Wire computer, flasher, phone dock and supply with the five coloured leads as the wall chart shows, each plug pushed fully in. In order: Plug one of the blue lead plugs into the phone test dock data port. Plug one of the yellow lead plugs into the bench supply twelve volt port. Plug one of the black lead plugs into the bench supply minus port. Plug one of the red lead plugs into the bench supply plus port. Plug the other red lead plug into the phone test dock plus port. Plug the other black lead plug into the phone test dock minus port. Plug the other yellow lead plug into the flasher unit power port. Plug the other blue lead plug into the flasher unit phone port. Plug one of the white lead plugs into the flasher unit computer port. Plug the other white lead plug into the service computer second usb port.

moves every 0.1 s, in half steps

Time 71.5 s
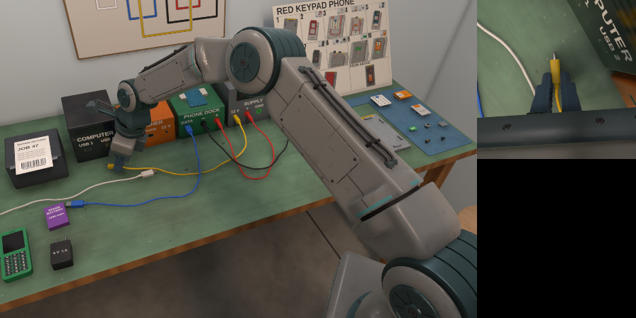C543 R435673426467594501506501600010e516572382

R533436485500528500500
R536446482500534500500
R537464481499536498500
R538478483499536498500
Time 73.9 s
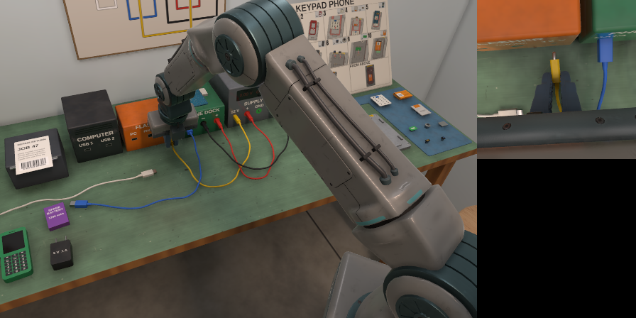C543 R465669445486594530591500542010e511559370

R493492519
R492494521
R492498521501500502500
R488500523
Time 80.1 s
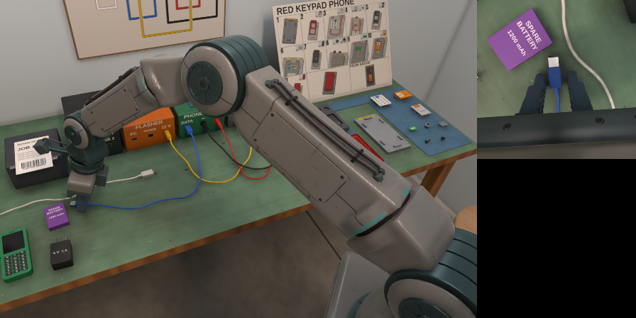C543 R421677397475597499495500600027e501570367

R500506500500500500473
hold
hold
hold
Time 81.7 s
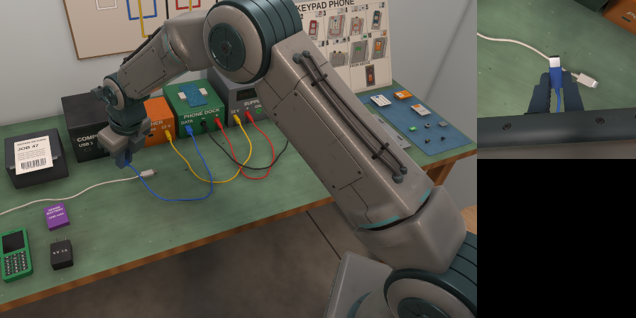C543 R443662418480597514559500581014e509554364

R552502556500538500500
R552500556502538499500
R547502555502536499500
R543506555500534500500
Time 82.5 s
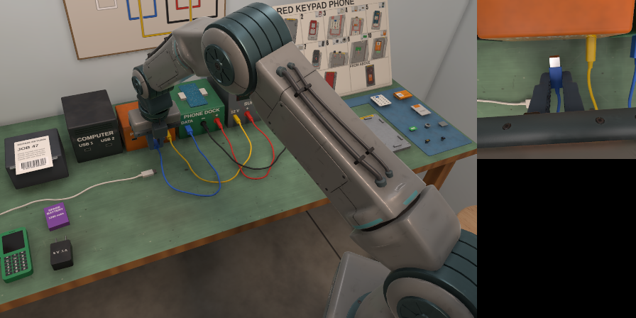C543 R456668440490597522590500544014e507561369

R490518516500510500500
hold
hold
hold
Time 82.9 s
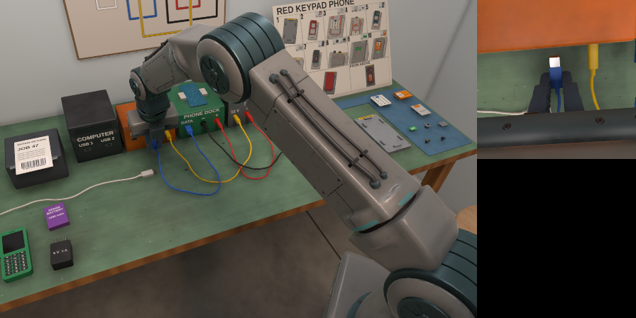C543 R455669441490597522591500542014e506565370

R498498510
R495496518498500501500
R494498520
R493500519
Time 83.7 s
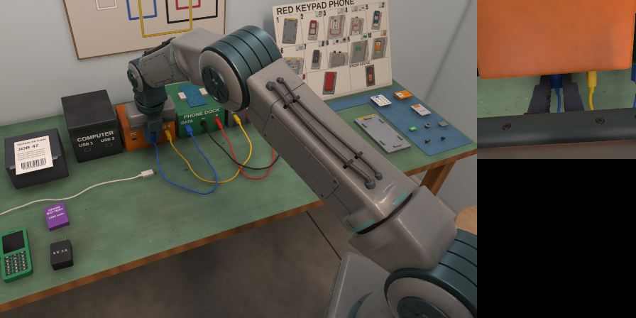C543 R453668446491598520591500541014e506571373

R493502519503500501500
R493502519
hold
R493502519
R495502518
R498502510
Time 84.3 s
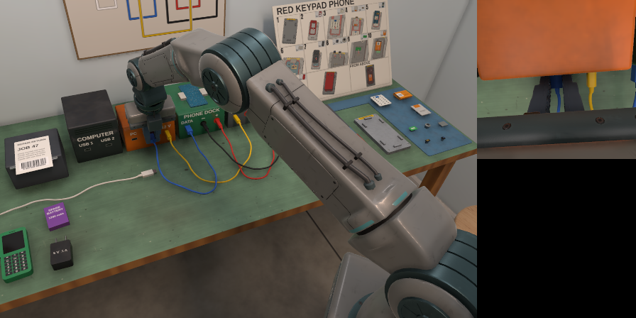C543 R453668446491598519591500542014e506572374

R503502501
R504502498
hold
R502500499
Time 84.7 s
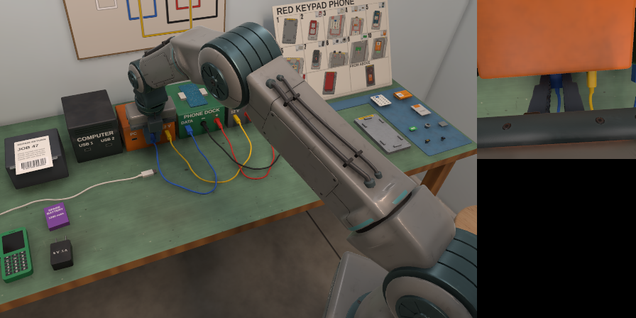C543 R453668446490597521591500542014e506570373

hold
R502500499500500500513
hold
hold
hold
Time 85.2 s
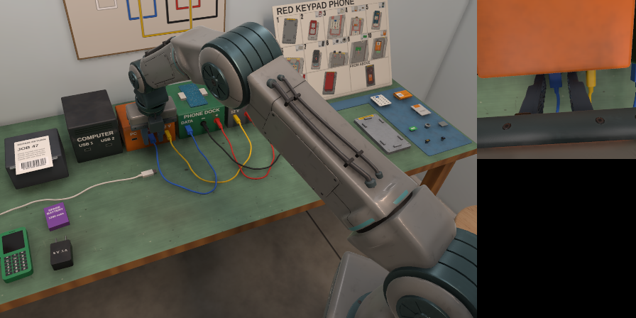C543 R453668446490597521591500542027e506570373

R502496499500502500500
R502480495500508500500
R504462489500514500500
R504458485500522500500
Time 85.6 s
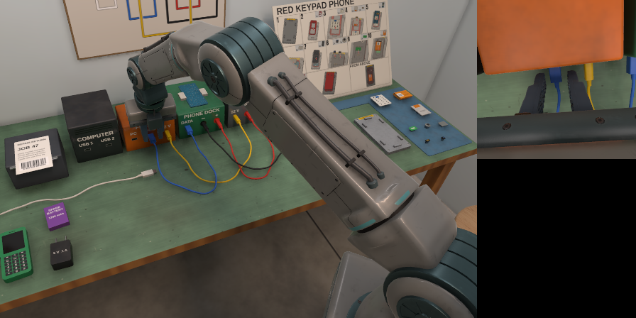C543 R453666445491597522593500538027e506566371

R503466483500530500500
R501480484499534498500
R499488483501534497500
R499496483502536499500
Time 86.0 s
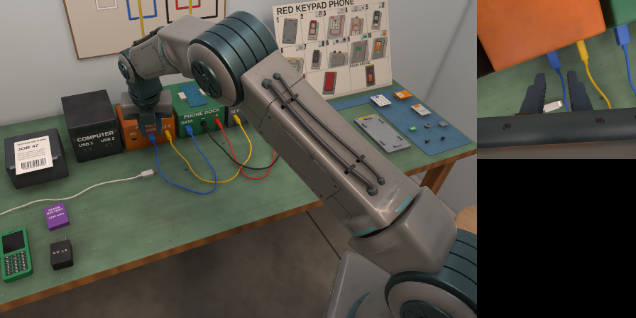C543 R454659441497597523599500513027e502563365

R500500485500536500500
R501504484500536500500
R499506483502534499500
R499508483502534499500
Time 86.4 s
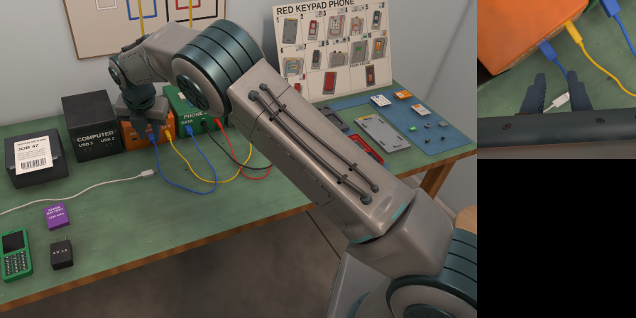C543 R454660438503597524599500486027e498565360

R497508484500536500500
R498508486500536500500
R499506483499536498500
R499506483500534500500
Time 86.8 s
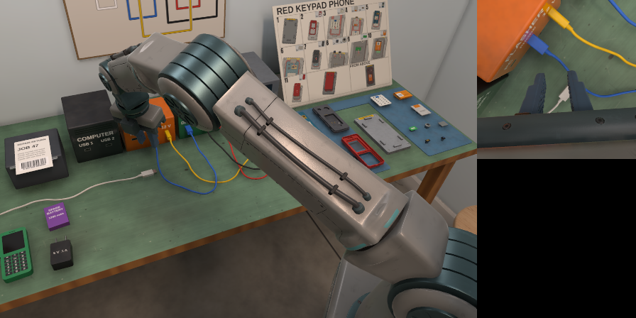C543 R453661434510597522591500459027e494568357

R500508485500534500500
R499508483500536500500
R498508481502536499500
R499508483502534499500
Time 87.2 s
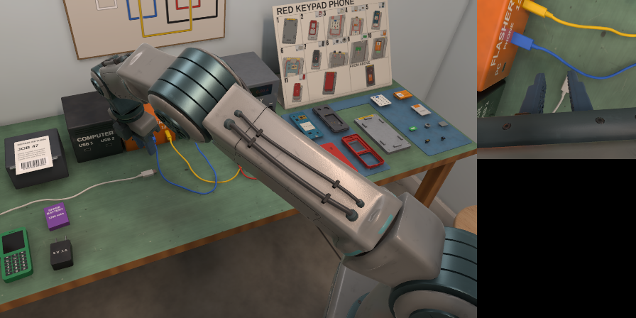C543 R453663430516597519577500436027e491572354

R499508483500534500500
R498510481500536500500
R499512478500536500500
R498512477500532500500
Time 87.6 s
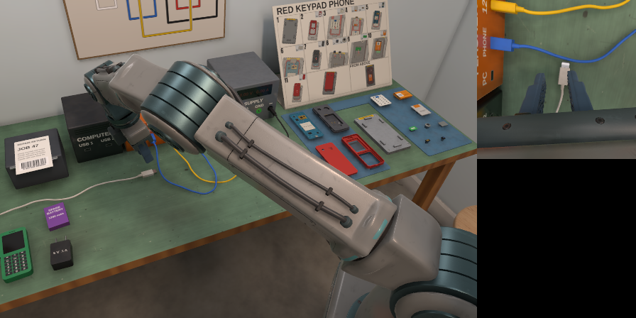C543 R452665426520597514557500418027e489575353

R498514477500526500500
R498512481500518500500
R499508489500512500500
R500502496500506500500
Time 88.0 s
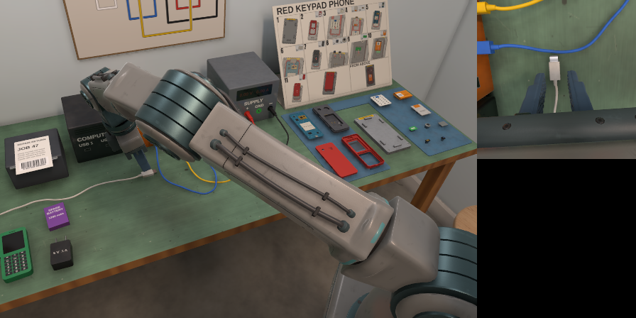C543 R452668422522597511544500410027e488577351

hold
hold
hold
R500518500500502500500
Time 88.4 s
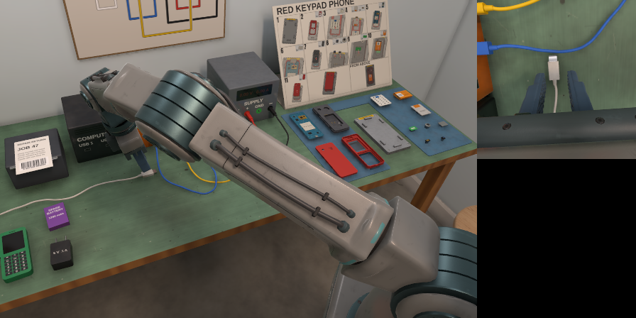C543 R452668422522597511543500410027e488577351

R501536502
R499538503
R499530503
R500520500
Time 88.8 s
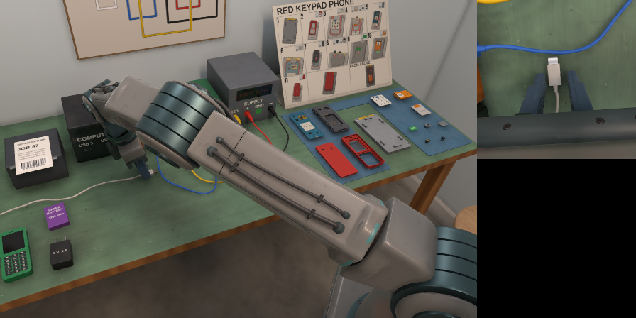C543 R452676422522597510543500410027e487582353

R502516499
R500510500
R500506500
hold
hold
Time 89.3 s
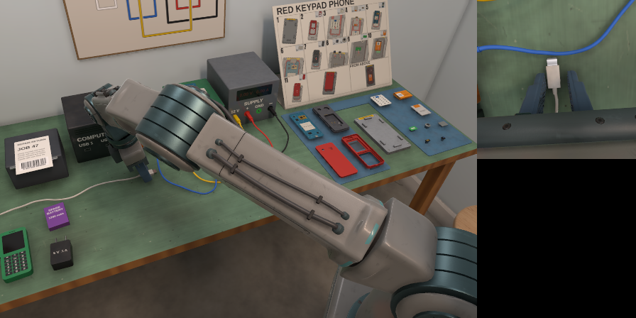C543 R452677422522597510543500410027e487583353

R500504500500502500473
hold
hold
hold
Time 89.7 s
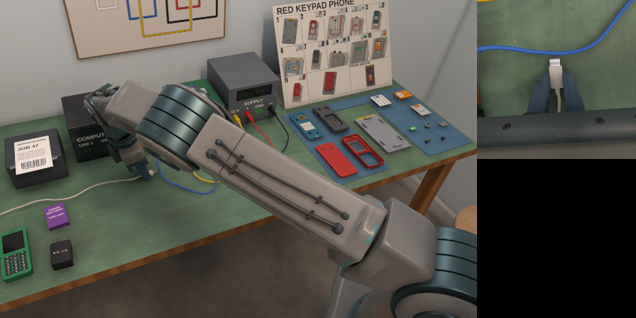C543 R452677422522597510542500409015e487583353

R500492500
R500470500
R500438500499498498500
R503414501
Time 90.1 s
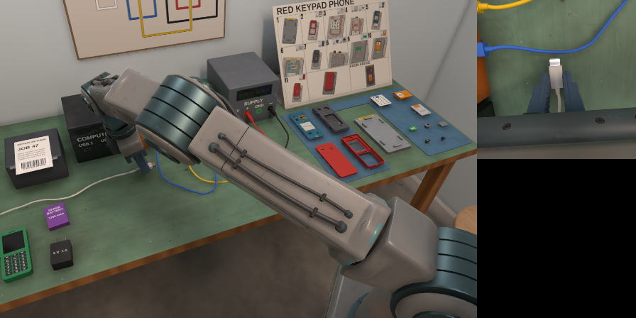C543 R452668422523597510543500410015e487579352

R506400504501498497500
R514396507501496497500
R527398510501492497500
R545404517501488497500
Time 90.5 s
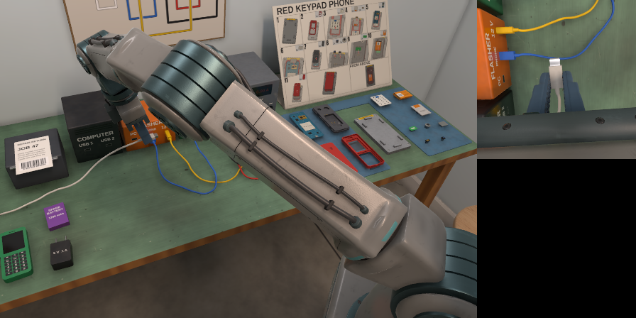C543 R456646424523596512547500412015e491566349

R558410522501484497500
R564414524499482498500
R567418527499480498500
R570420527500480500500
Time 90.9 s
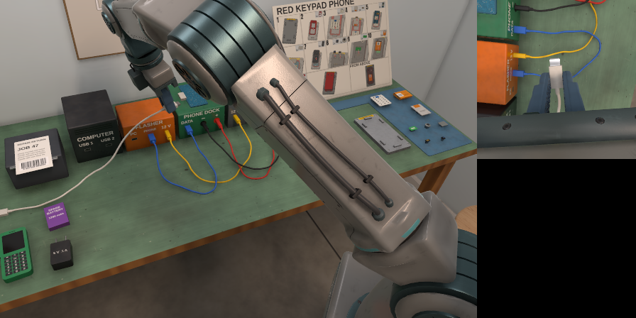C543 R471627430522596516559500419015e500550348

R570420527500480500500
R570420527500480500500
R570424523499476498500
R568428515500472500500
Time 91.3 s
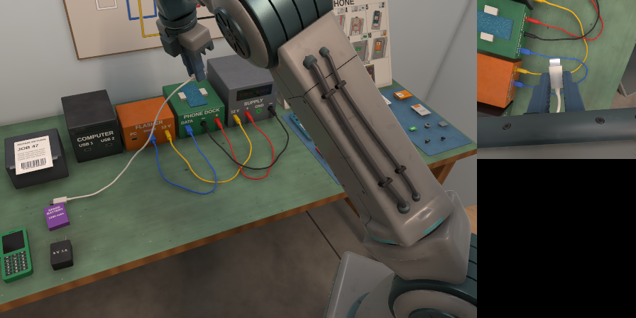C543 R486610435519596519572500431015e512538347

R555442499500468500500
R533468481500464500500
R508498464499462498500
R490520450499462498500
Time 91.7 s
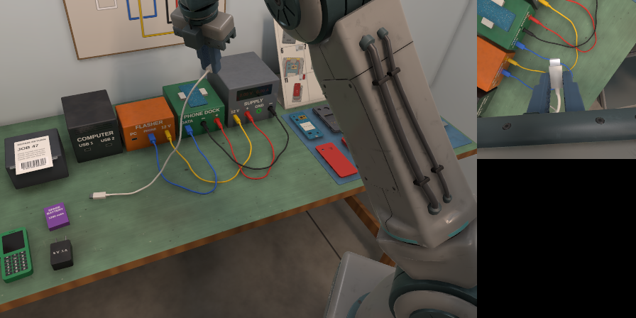C543 R492606430513596524588500453015e522528341

R475536441500462500500
R466548434500462500500
R457558436500462500500
R451566445498462501500
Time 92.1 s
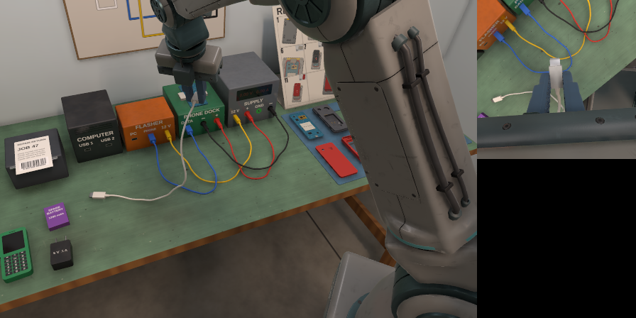C543 R484617416506596527598500481015e524524334

R445572461498464501500
R442578478498464501500
R439580497498466501500
R438578518498470501500
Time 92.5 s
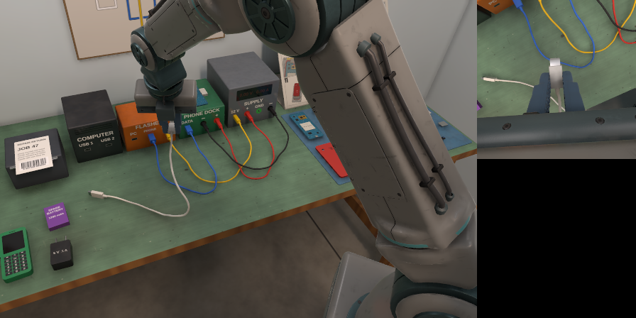C543 R471634413499597526600499507015e518529337

R438576533498474501500
R439574543498476501500
R439572550499476503500
R440572552499478503500
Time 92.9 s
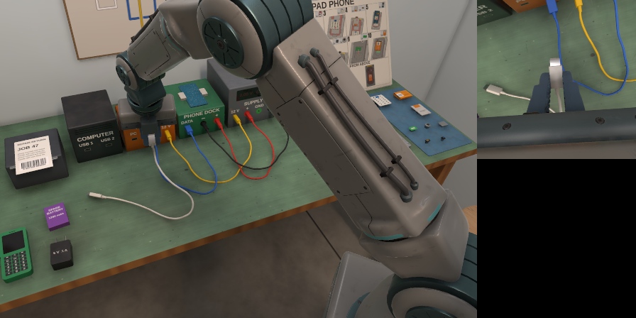C543 R457650422494597524597500526015e508543350

R445568549498480501500
R450562545498482501500
R460554542500486500500
R472546539500488500500
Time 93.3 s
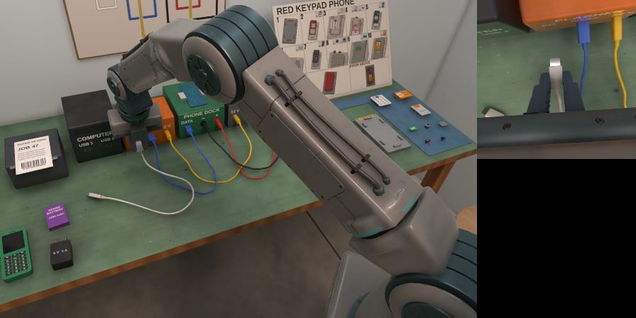C543 R448662431492597522593500536015e502560361

R480536533501492502500
R488528527501494502500
R493518519
hold
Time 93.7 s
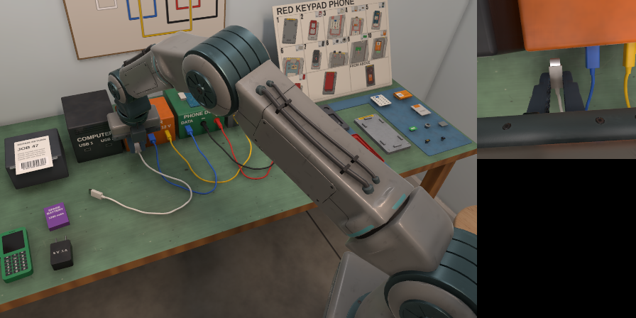C543 R445669437490597522591500541015e501569367

hold
hold
R500500500
hold
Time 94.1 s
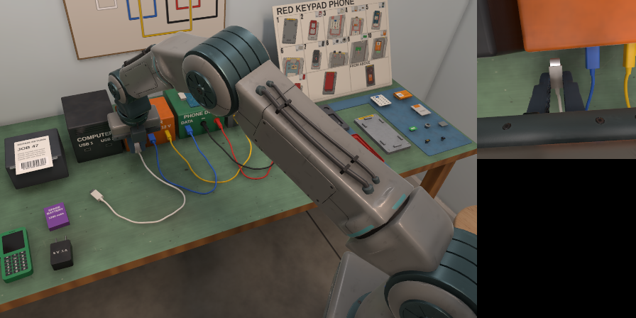C543 R445669437490597522591500541015e501569367

hold
hold
R496498511500498500500
R492496521
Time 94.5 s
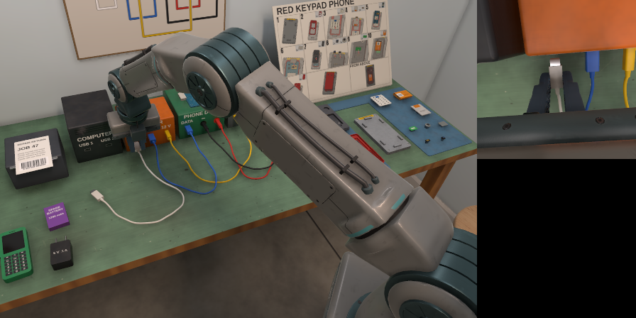C543 R444668439490597522591500542015e501570367

R491498524
R491500519
R490502522
R487502526
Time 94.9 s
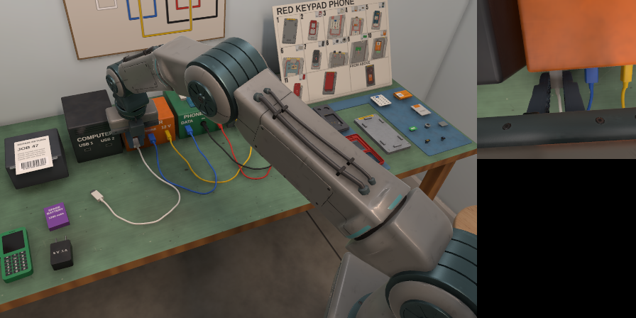C543 R443668442491597521591500542015e501574370

R490502522
hold
R493502519
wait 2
R497502508
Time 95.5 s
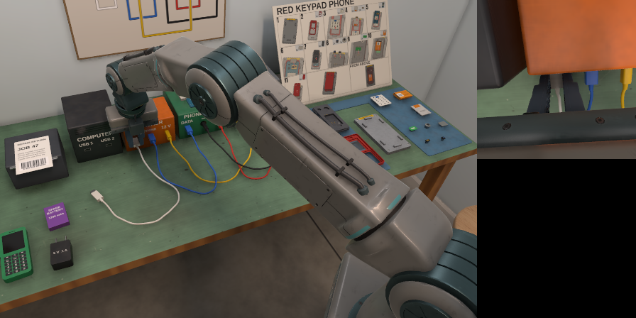C543 R443668442491598520591500542015e501576371

R502502499
R504502498
R502502499
R501502497
